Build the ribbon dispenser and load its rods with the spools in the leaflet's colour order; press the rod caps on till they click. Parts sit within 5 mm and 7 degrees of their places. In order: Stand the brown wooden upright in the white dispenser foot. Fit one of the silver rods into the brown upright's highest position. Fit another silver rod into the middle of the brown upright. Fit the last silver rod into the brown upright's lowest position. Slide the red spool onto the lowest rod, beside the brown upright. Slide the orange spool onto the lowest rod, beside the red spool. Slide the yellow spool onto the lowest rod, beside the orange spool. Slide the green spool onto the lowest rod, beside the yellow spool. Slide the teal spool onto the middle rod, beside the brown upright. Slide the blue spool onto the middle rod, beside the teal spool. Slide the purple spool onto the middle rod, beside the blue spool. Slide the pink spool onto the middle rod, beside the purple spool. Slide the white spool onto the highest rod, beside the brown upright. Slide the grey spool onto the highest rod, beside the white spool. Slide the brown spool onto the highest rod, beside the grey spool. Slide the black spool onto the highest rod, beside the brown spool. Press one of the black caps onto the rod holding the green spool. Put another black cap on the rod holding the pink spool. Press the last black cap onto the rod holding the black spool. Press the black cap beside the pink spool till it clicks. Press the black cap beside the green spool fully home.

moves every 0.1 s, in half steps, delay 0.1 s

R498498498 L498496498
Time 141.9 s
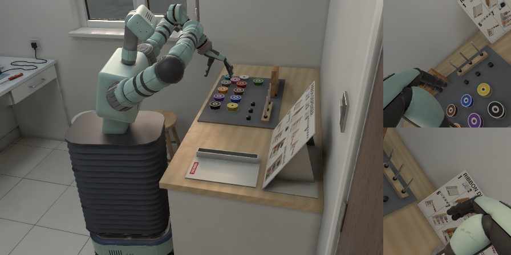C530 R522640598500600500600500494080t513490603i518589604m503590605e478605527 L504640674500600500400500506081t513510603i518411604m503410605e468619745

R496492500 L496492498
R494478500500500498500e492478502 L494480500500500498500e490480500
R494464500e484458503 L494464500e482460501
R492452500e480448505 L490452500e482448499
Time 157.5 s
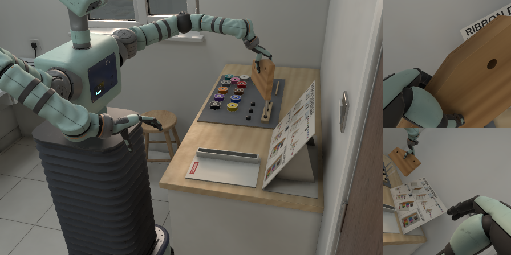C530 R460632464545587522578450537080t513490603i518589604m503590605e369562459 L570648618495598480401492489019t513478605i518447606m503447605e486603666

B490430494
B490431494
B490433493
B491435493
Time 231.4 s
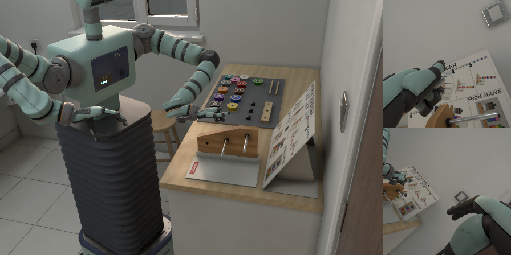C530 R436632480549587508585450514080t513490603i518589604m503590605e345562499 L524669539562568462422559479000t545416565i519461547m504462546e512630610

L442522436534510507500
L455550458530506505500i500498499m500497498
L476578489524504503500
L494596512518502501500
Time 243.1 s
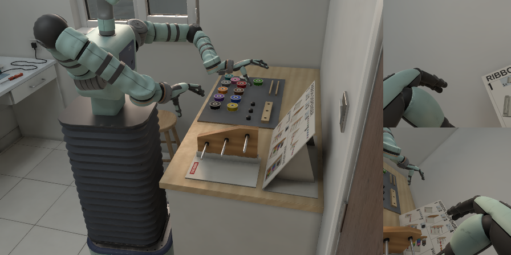C530 R496632521540587530569450552080t513490603i518589604m503590605e403562495 L566653624572562468431569478081t513511603i518411604m503410606e497626699

B502507537
B501504523
B500502510
hold
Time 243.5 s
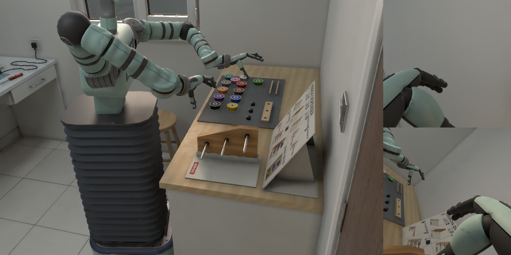C530 R505632533537587534564450559080t513490603i518589604m503590605e418562498 L565653642575562475434569471081t513511603i518411604m503410606e487626711

hold
hold
hold
hold
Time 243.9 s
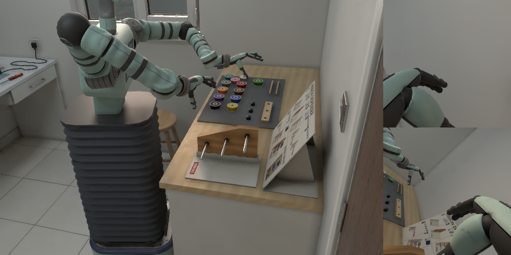C530 R505632532537586534564450558080t513490603i518589604m503590605e418562498 L565652641575562476434569471081t513511603i518411604m503410606e487626712

hold
hold
hold
L498496502
L504492506496502496500
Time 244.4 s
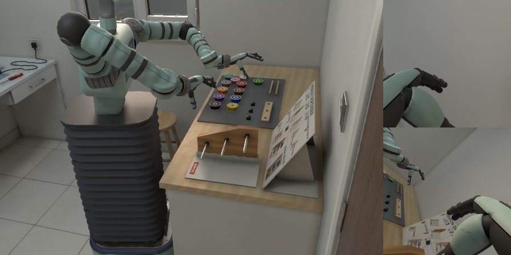C530 R505632532537587534564450558080t513490603i518589604m503590605e418562498 L565652641575562476434569471081t513511603i518411604m503410606e487626712

L512482512490502492500
L519472523484506487500
L525464533479510483500e485496522
L529458543475512481500e481492527
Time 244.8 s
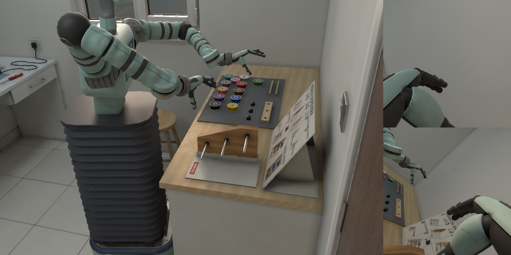C530 R505632532537587534564450558080t513490603i518589604m503590605e418562498 L569648645578554468438571467081t513511603i518411604m503410606e485626714

L528454553473518481500e475496533
L526458563475522483500e469496537
L521468575476524491500e465494539
L515478585480526501500e461490541
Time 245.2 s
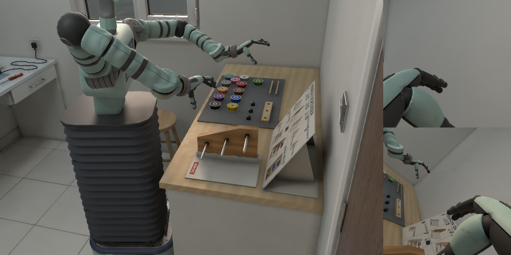C530 R505632532537586534564450558080t513490603i518589604m503590605e418562498 L575640654578538451442572462081t513511603i518411604m503410606e480624721

L509492596484526511500e459488541
L504506612487520524500e459486539
L500520626491510536500e453484538
L493530642492498546500e455480534
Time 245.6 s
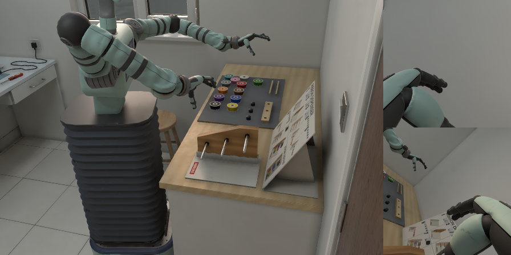C530 R505632532537587534564450558080t513490603i518589604m503590605e418562498 L577639679563539433427559465081t513511603i518411604m503410606e470621730

L485534656492486552500e455476530
L478532663494474554500e457476527
L470526667496464550500e459474523
L464518667496456546500e467472517
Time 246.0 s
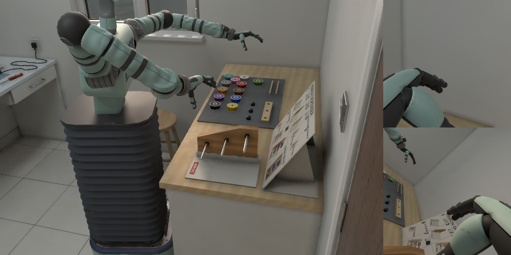C530 R505632533537587534564450559080t513490603i518589604m503590605e418562498 L574647709553555436416530455081t513511603i518411604m503410606e460617738

L461510653495454538500e472476513
L458502633497456530500e476482511
L460498609499462522500
L469492579499470516500
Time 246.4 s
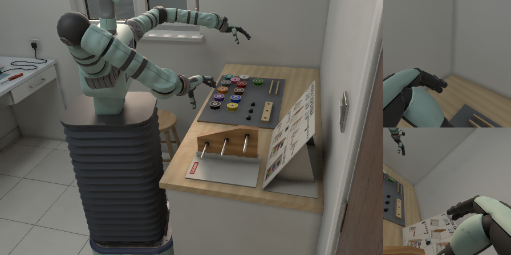C530 R505632533537587534564450559080t513490603i518589604m503590605e418562499 L565651743554569452430505429081t513511603i518411604m503410606e452612741

L480492547500480508500
L491494518502490504500
hold
L498498496500500500500
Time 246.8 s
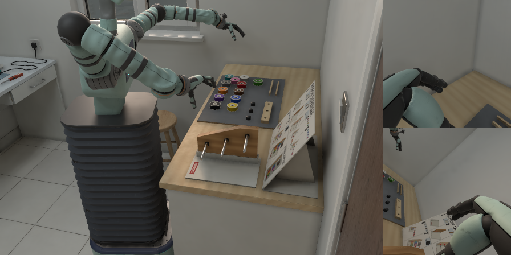C530 R505632533537587534564450559080t513490603i518589604m503590605e418562499 L561650756556574461443500418081t513511603i518411604m503410606e450609742

L498498498
L498498498t500498501i500501501m500502500
L496514490t500499500i500501500m500501499
L493538482m500501500
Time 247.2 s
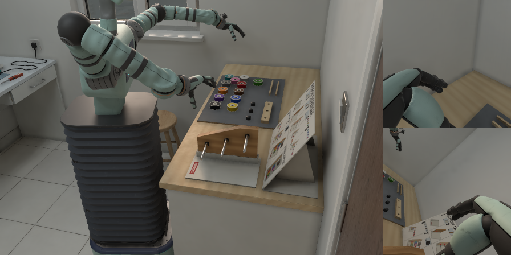C530 R505632533537587534564450559080t513490603i518589604m503590605e418562499 L561651755556573461443500418081t513510603i518412605m503411606e450609742

L493560474i500499500
L491574468
L491580464
L491582464
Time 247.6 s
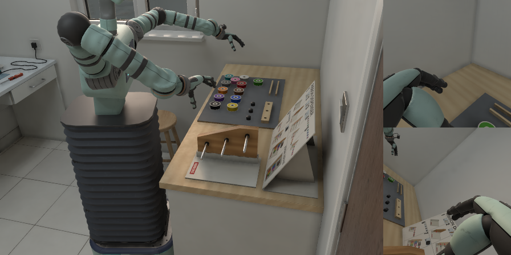C530 R505632533537587534564450559080t513490603i518589604m503590605e418562499 L560666750556573461443500418081t513510603i518411604m503411606e450613742

L491582464
L489582464
L489580464
L491580464
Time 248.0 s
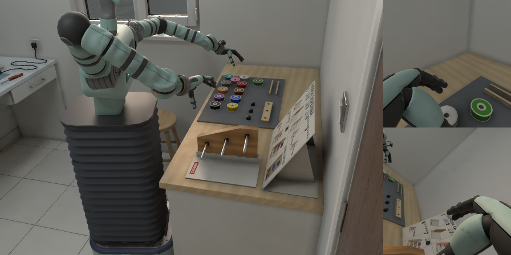C530 R505632533537587534564450559080t513490603i518589604m503590605e418562499 L558684742555573461442500418081t513510603i518412604m503411606e451625741

L491570470
L493554476
L494530486
hold
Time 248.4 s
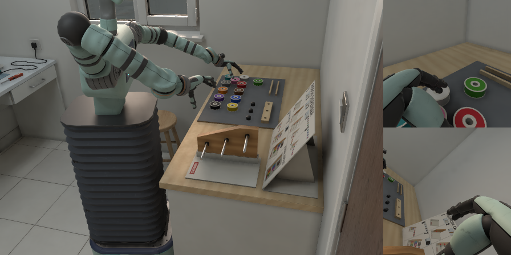C530 R505632533537587534564450559080t513490603i518589604m503590605e418562499 L557699736555573461442500418081t513510603i518412604m503411606e451638738

L498498498
hold
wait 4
L498494498
hold
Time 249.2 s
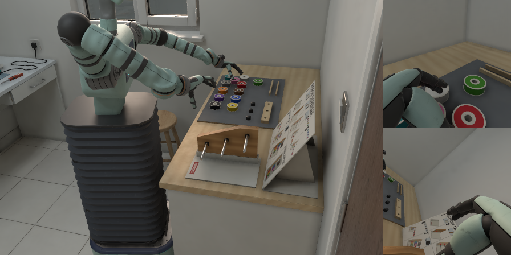C530 R505632533537587534564450559080t513490603i518589604m503590605e418562499 L557700735556573461443500418081t513510603i518412604m503411606e451640738

L498496500
hold
L500502498t500491502i500504501m500503500
L508514492t500489502i500505501m500504500
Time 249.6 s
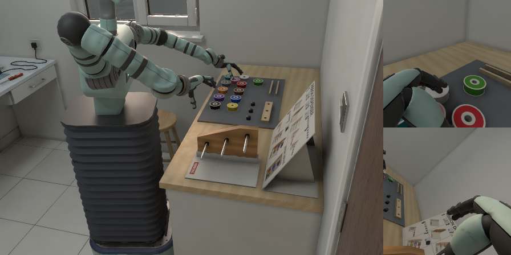C530 R505632533537587534564450559080t513490603i518589604m503590605e418562499 L557699735556573461443500418081t513510603i518412604m503411606e450640738

L514526488t500491501i500505501m500504500
L516532487t500495500i500505500m500504500
L514532486500502500500t500496500m500504500
L514530486t499495500i500503500m500504500
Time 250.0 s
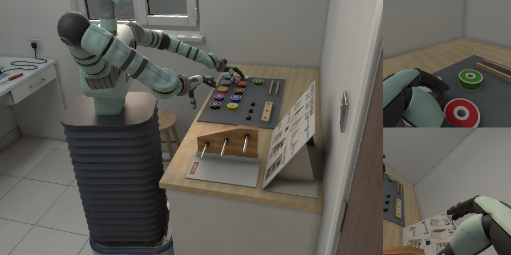C530 R505632533537587534564450559080t513490603i518589604m503590605e418562499 L560706733555573460442500418068t513499605i517419606m503417606e454645734

L512524488t500495500i500504500m500504500
L506512492t500495500m500504500
Lt500496500i500503500m500505500
Lt500496500i500503500m500505500
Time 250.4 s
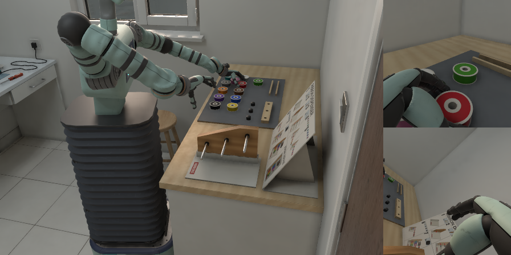C530 R505632533537587534564450559080t513490603i518589604m503590605e418562499 L563711731555573460442500419059t513494605i517423606m503421605e457649730

Lt500496500i500503500m500505500
Li500503500m500505500
Lt500501500i500503500m500502500
Li500504500m500500499
Lt500496500i500501500m500501500
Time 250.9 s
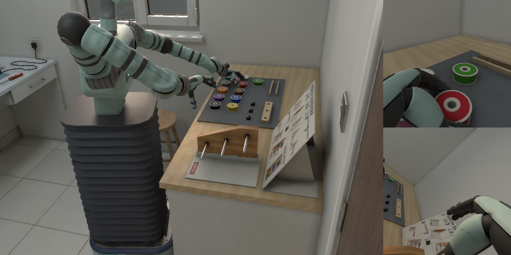C530 R505632533537587534564450559080t513490603i518589604m503590605e418562499 L563711731555573460442500419053t513492605i517427606m503426606e457649730

Lt500489499i500503500m500503500
L498488500t501484498i500506500m500505500
L498466498502500500500i500507500
L496444490504502502500i500509499m500507499
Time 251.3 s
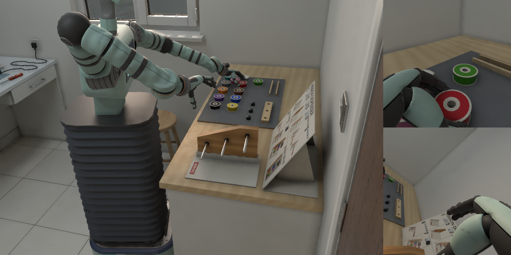C530 R505632533537587534564450559080t513490603i518589604m503590605e418562499 L563709731555574461442500419050t513489604i518427606m503426605e457648730

L495432470510506506500
L496430448516510511500
L494432432521514517500e516450507
L493434422525516519500e524448501
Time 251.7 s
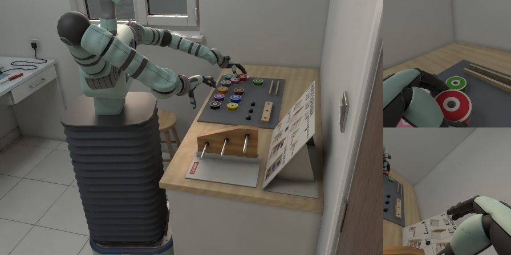C530 R505632533537587534564450559080t513490603i518589604m503590605e418562499 L562696723549580465438504422050t513490604i518428605m503427605e456640735

L495434420525516519500
L495436420525518521500
L495434420525518521500
L493436420527518521500
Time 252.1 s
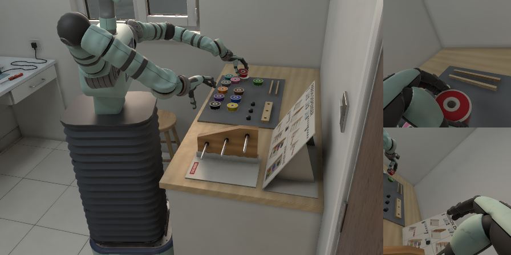C530 R505632532537587534564450559080t513490603i518589604m503590605e418562498 L560682706532592477428509431050t513490604i518428605m503427605e462631734

L493436420527518521500
L493436420525516521500
L495434418525516519500
L495434418527516519500
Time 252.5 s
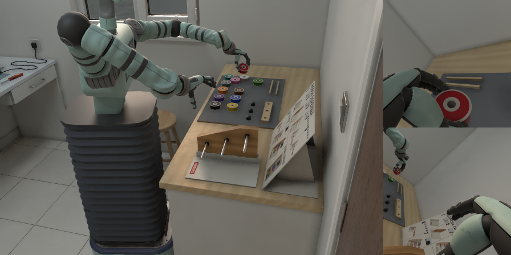C530 R505632533537587534564450559080t513490603i518589604m503590605e418562498 L559669690516598493419510443050t513490604i518428605m503427605e472626728

L493436418527516521500
L493438422525516519500
L494446434521514517500
L496460452516510513500t499486498i500508500
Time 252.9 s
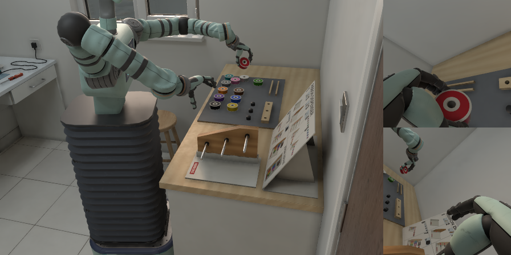C530 R505632532537587534564450558080t513490603i518589604m503590605e418562498 L557656673503599512411508455050t513490604i518428605m503427605e485620716

L495478476
L496490494
hold
L498498504
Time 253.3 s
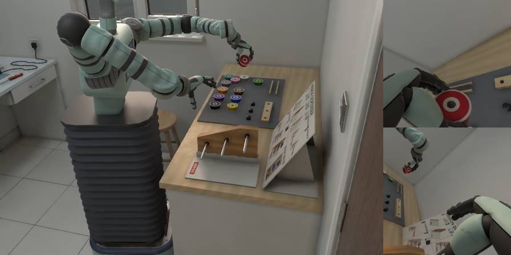C530 R505632532537587534564450558080t513490603i518589604m503590605e418562498 L557652668499599517410506458050t512490604i518428605m503427605e489617710

hold
hold
L498498502
Lt501486499i499508500
hold
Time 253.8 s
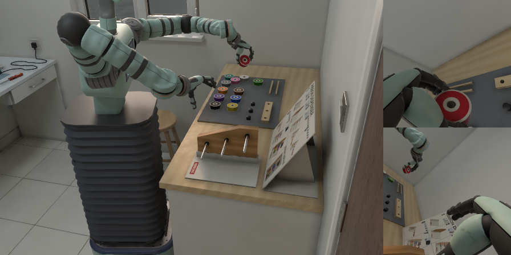C530 R505632532537587534564450558080t513490603i518589604m503590605e418562498 L557652668499599517410506458050t512490604i518428605m503427605e489617710

L498498502
hold
hold
B499496495
B495487483
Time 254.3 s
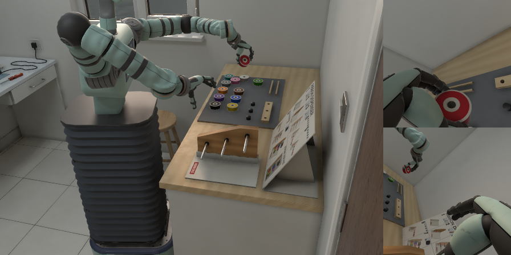C530 R505632532537587534564450558080t513490603i518589604m503590605e418562498 L557653668499599516410506458050t512490605i517428605m503427605e489617710

B490476468
B486466454
B483458443
B480453435
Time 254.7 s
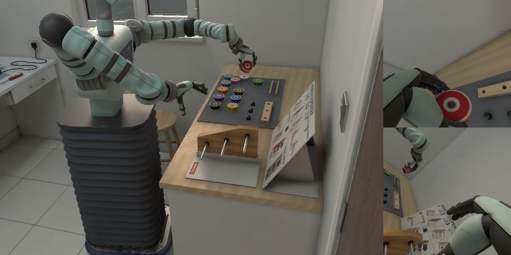C530 R494632516540587530569450553080t513490603i518589604m503590605e403562489 L558653647500599516406506466050t512490605i517428605m503427605e493617693

B478450431
B478449430
B479451433
L498498506 B481456440
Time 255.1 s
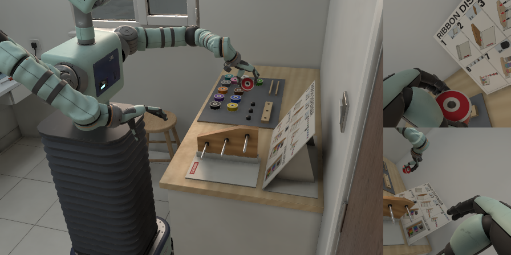C530 R460633478545586522578450537080t513490603i518589604m503590605e367562472 L550652593504599516401506486050t512490605i517428605m503427605e497617653

B485463450
B489472462
B493484477
hold
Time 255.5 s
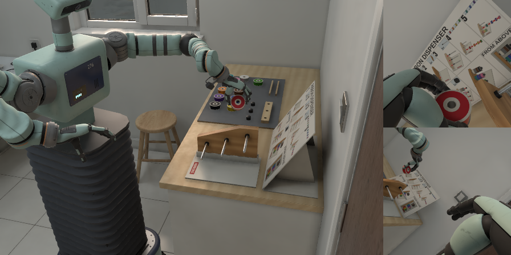C530 R432633457548586515582449525080t513490603i518589604m503590605e338562464 L537652557507599516400507501050t512490605i517428605m503427605e494617623

hold
hold
hold
hold
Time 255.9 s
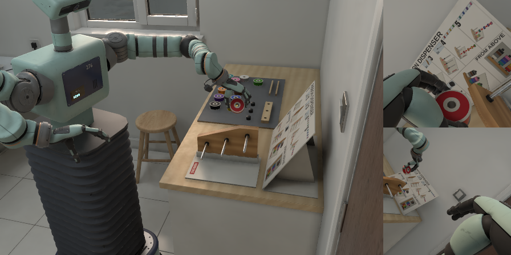C530 R429632455548587513584450523080t513490603i518589604m503590605e335562463 L536653553506599515400506503050t512490605i517428605m503427605e494617620

hold
Lt502486498
hold
hold
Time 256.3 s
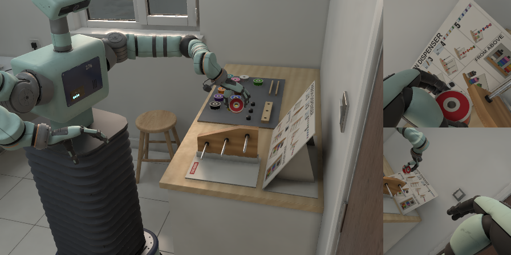C530 R427632454548586514583450523080t513490603i518589604m503590605e335562464 L535652552507599515400506503050t512490605i517428605m503427605e494617620

L480516487510504500500
L455534466522508501500
L442542454530510503500
L436548448534510503500
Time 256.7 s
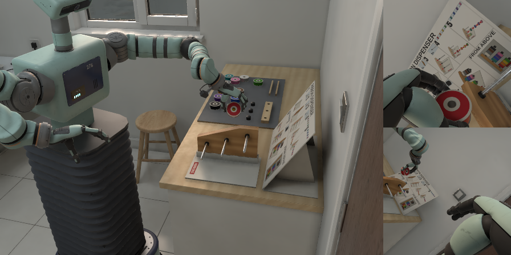C530 R428632455548587514583450523080t513490603i518589604m503590605e335562464 L531657549507597523400505507050t514490605i517428605m503427605e494618615

L434552448536512503500
L434552448534512503500
L436552450534512503500t499486498m501506499
L436552450534512503500
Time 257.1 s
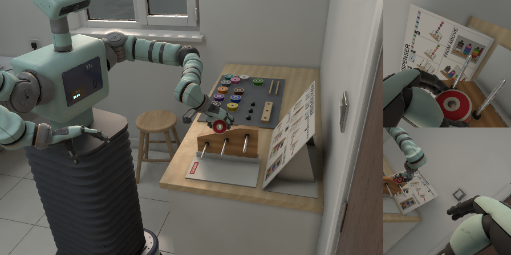C530 R428632454548587514583450523080t513490603i518589604m503590605e335562464 L517668538507588547401500516050t514490605i517428605m503427605e492621596

L434552450534512503500
L434552452534512503500e445518404
L443544460528510503500
L457532469520508501500
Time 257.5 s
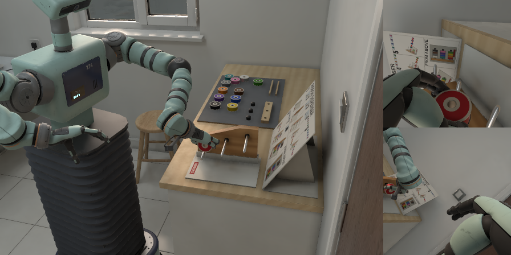C530 R428632454548587514583450523080t513490603i518589604m503590605e335562464 L503680527510572569403492523050t513490605i517428605m504427605e482625574

L474518485510504500500
hold
hold
hold
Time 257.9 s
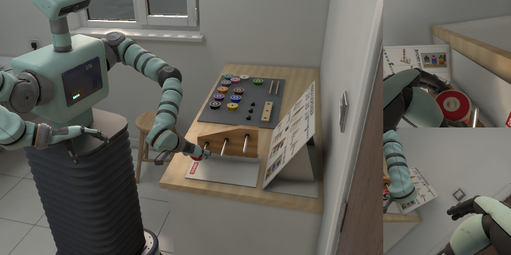C530 R428632454548586514583450523080t513490603i518589604m503590605e335562464 L497685522512565575404489526050t513490605i517428605m504427605e475629566

L502526504502500500500
L502554504504498500500
L504558510504498498500
L505550518
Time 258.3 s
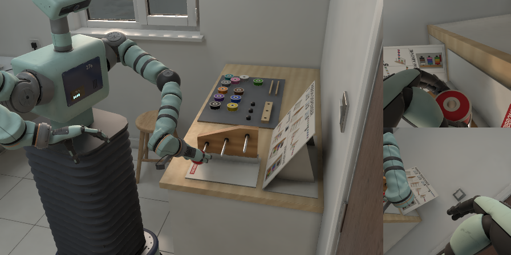C530 R428632454548587514583450523080t513490603i518589604m503590605e335562464 L498691523511564576404488524050t513490605i517428605m504427605e472633565

L509530530
L509508538500500500500
L509496540
L509496542
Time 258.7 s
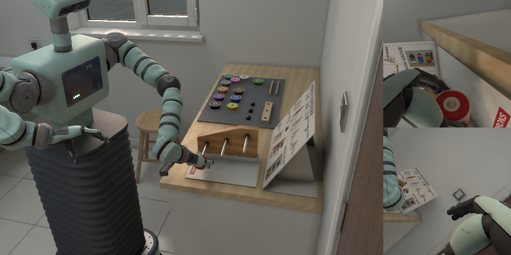C530 R428632454548586514583450523080t513490603i518589604m503590605e335562464 L500699528512563577404488524050t513490605i517428605m504427605e474638569

L512496556
L518494573
L519494577
L517496575
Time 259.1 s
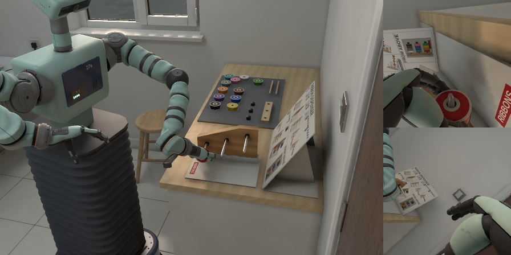C530 R428632454548586514583450523080t513490603i518589604m503590605e335562464 L503698540512563577404489524050t513490605i517428605m504427605e482635580

L514496559
L511496540
L503496520
hold
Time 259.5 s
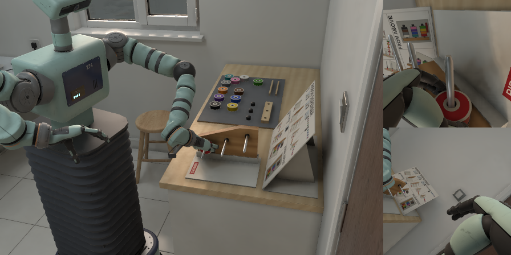C530 R428632455548586514583450523080t513490603i518589604m503590605e335562464 L506698553512563577404488524050t513490604i517428605m504427605e487633591

hold
hold
Lt500489499i500506500m500504500
L500498504t500496500i500502500m500501500
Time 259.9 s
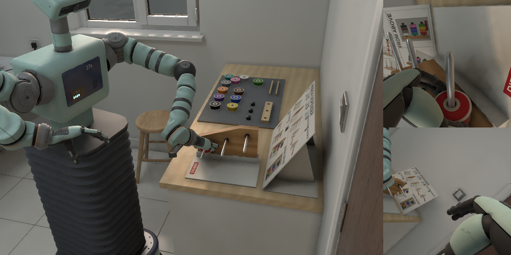C530 R428633454548586514583450523080t513490603i518589604m503590605e335562464 L506698553512563577404488524050t513490604i517428605m504427605e488633591

Lt500501500i500499500m500499500
Lt500501500i500499500m500499500
Lt500502500i500498500m500498500
Lt500502500i500497500m500497500
Lt500507500i500494500m500494500
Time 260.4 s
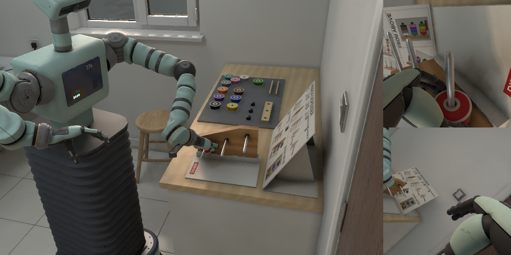C530 R428632454548586514583450523080t513490603i518589604m503590605e335562464 L506698553512563577404488524054t513492605i518426605m504425605e488633591

Lt500507500i500496500m500496500
Li500499500m500499500
hold
L498494500
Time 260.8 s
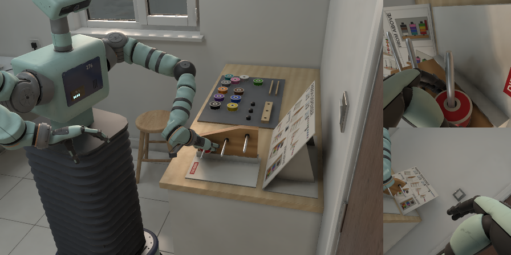C530 R428632454548587514583450523080t513490603i518589604m503590605e335562464 L506698553512563577404488524065t513498605i518421605m503420605e488633591

L497478482m500501500
L493462466
L493448462498500500500
L499440468496500500500e499452474
